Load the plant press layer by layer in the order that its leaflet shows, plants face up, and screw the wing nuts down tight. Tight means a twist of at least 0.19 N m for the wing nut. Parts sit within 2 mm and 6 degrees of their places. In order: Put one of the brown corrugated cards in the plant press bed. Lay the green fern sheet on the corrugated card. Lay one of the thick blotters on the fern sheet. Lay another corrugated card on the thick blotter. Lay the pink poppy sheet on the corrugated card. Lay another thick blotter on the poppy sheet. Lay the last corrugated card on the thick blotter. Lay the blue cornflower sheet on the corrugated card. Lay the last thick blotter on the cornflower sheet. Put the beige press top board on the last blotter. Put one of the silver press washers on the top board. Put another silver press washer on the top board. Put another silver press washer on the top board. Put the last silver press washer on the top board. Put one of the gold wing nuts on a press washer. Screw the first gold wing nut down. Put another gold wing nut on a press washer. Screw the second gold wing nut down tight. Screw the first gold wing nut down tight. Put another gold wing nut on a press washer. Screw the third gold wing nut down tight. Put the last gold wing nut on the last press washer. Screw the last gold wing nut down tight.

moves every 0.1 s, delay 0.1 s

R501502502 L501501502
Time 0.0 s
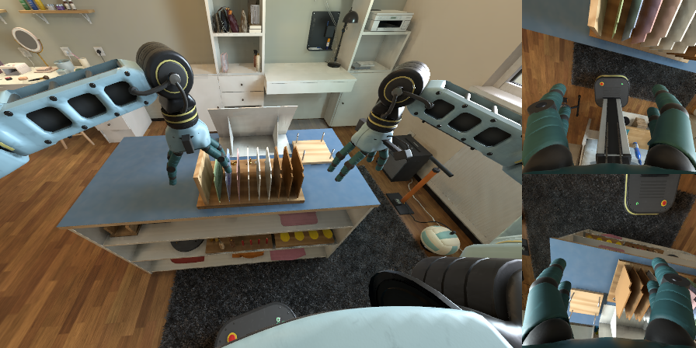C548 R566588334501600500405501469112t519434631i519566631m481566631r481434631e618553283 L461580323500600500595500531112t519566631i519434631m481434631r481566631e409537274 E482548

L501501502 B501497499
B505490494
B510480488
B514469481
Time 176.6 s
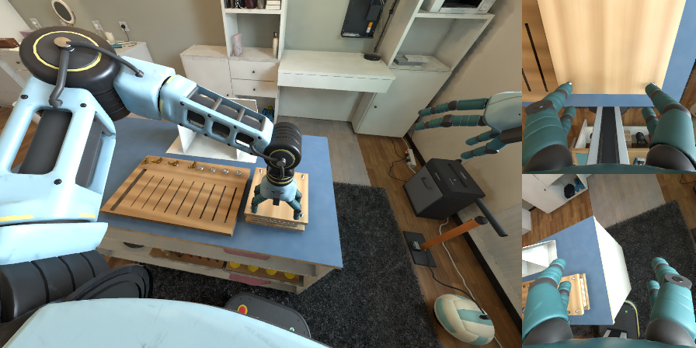C551 R603561328488582557588535467112t519434631i519566631m481566631r481434631e624547228 L508609310501600501598499482093t518555631i519445631m481445631r481555631e436528312 E517550

L478499529504506496500t500489500i500511500m500511500r500489500
L475499533505507496500t500488500i500512500m500512500r500488500
L474499535505507496500t500488500i500512500m500512500r500487500
L474498535506507496500t500488500i500512500m500511500r500488500
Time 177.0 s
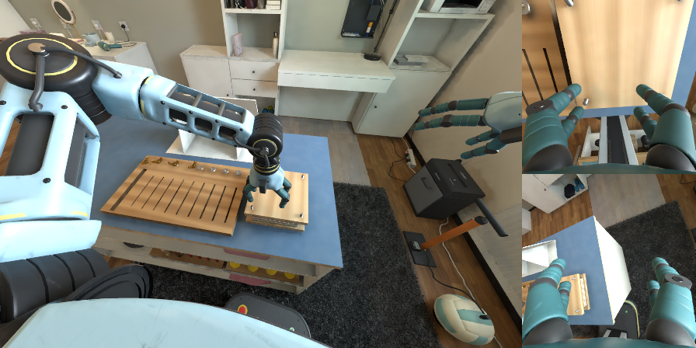C551 R603561328488582557588535467112t519434631i519566631m481566631r481434631e624547228 L501608320506600505597496475066t518540631i519458631m481458631r481541631e426530311 E517550

L474499535506507496500t500488500i500512500m500512500r500488500
L474500534506508496500t500488500i500512500m500512500r500488500
L474502534507509496500t500495500i500511500m500512500r500490500
L474504534508510495500t500495500i500505500m500505500r500495500e472507489
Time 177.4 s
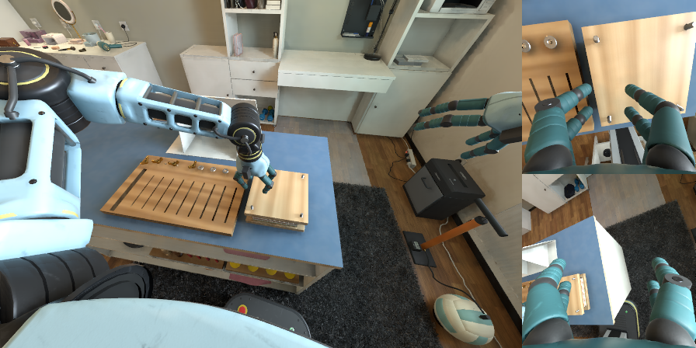C551 R603561328488582557588535467112t519434631i519566631m481566631r481434631e624547228 L492608333512599511593493465038t518527631i519473631m481473631r481527631e416533308 E517550

L473506534510511495500t500499500r500499500
L473507534511512495500t500492498i500510497m500510497r500490497
L474508533511512495500t500499500i500502500m500502500r500499500
L475509533511513495500t500493498i500511497m500511497r500490497
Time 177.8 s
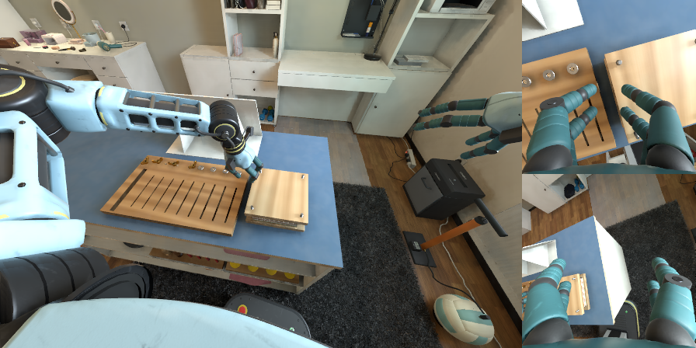C551 R603561328488582557588535467112t519434631i519566631m481566631r481434631e624547228 L484610344520596520587492452028t518522631i519478630m481478630r481522630e407537304 E517550

L479513532512513495500t500502501i500497501m500498501r500502501
L483516532514514495500
L488520530515514495500e485520493
L491522528515514495500
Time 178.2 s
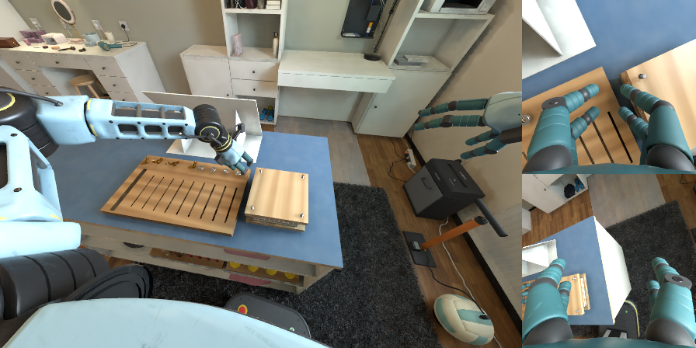C551 R603561328488582557588535467112t519434631i519566631m481566631r481434631e624547228 L480614354528592528580495440030t518523631i519477631m481477631r481523631e401543301 E517550

L495520521513511496500
L497515515510508497500
L499509508
hold
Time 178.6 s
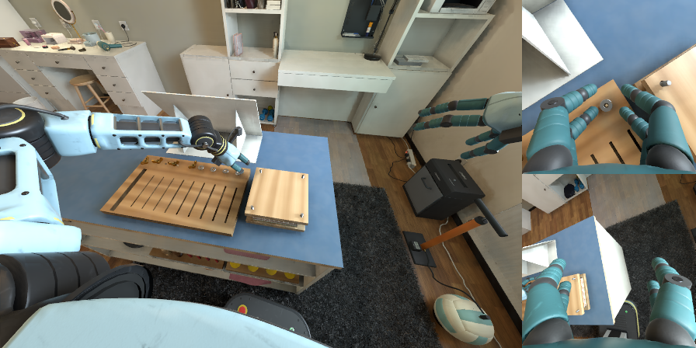C551 R603561328488582557588535467112t519434631i519566631m481566631r481434631e624547228 L478619360534587536572500431032t518524631i519476631m481476631r481523631e399547301 E517550

hold
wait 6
L501501499
hold
hold
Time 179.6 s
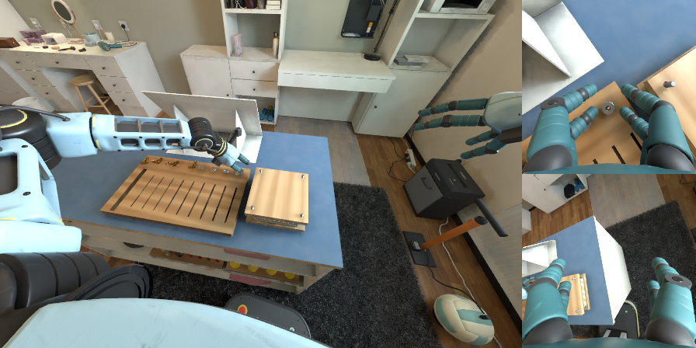C551 R603561328488582557588535467112t519434631i519566631m481566631r481434631e624547228 L479620360535587536572500431032t518524631i519476631m481476631r481523631e399547301 E517550

L500500499
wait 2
L500504499
L500508499
L500515500
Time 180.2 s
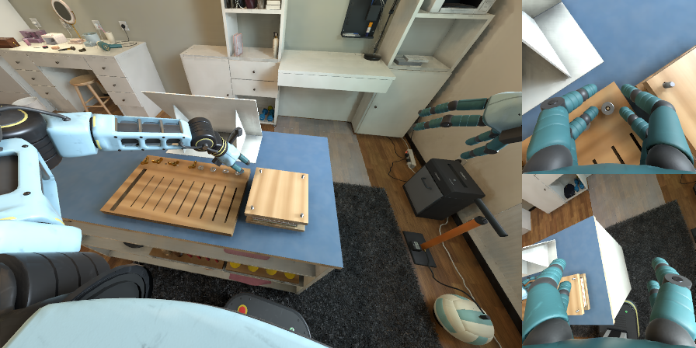C551 R603561328488582557588535467112t519434631i519566631m481566631r481434631e624547228 L479620360535587536572500431032t518524631i519476631m481476631r481523631e399547301 E517550

L499519501
L499521501500501500500
L499518500t500495500i500505500m500505500r500495500
L499512500
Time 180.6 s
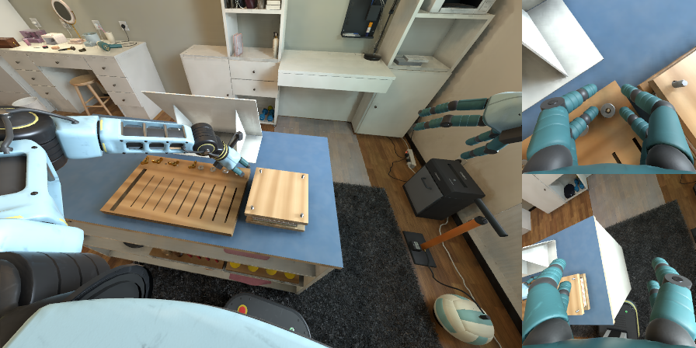C551 R603561328488582557588535467112t519434631i519566631m481566631r481434631e624547228 L479625361535587536572500431031t518524631i519476631m481476631r481523631e401549302 E517550

Lt500495500i500505500m500505500
L500503499t500497499i500504499m500504499r500497499
Lt500494498i500508497m500510497r500492497
Lt500491497i500513496m500515495r500487496
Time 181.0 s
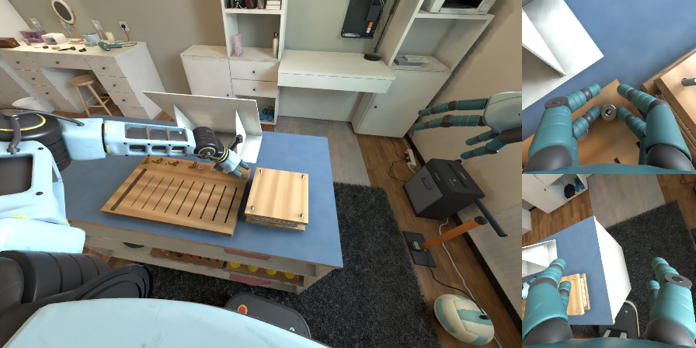C551 R603561328488582557588535467112t519434631i519566631m481566631r481434631e624547228 L478627361535587536572500430019t518517631i519482631m481480631r481518630e401550303 E517550

Li500511496
Lt500504502i500495502m500500501r500501501
hold
Lm500501501r500502501
